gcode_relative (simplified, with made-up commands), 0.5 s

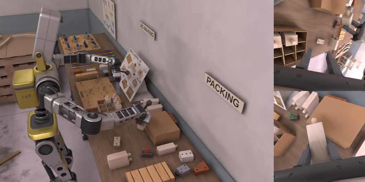R 547 -250 160, 34 52 -78, 74 -66 -13, 40. L 463 1 225, -7 -68 -73, -8 -73 68, 40. Base. Camera 110 -1416 1136, 27 81 -53, 95 -32 0

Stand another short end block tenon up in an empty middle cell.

T1 G91 G1 X-64.3 Y85.6 Z30.9 A9.2 B-16.4 C27.0 S29.2
T2 G91 G1 X17.2 Y-47.4 Z21.3 A-16.5 B0.2 C-0.8 S40.1
